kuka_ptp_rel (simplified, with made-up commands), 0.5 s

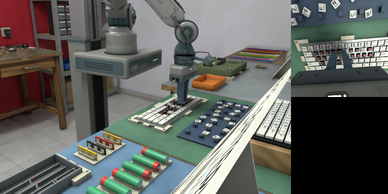R joints -111 -53 -129 118 -64 43 31, 447 -215 39, 1 0 -100, -12 -99 -1, 16. Torso joints 524. Base. Camera 712 -971 324, -45 83 -33, 88 48 1

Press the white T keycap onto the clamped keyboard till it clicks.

PTP_REL {A1 -0.94, A2 -0.89, A3 -1.26, A4 0.08, A5 -1.50, A6 -1.00, A7 1.44}
GRIP(6.1)
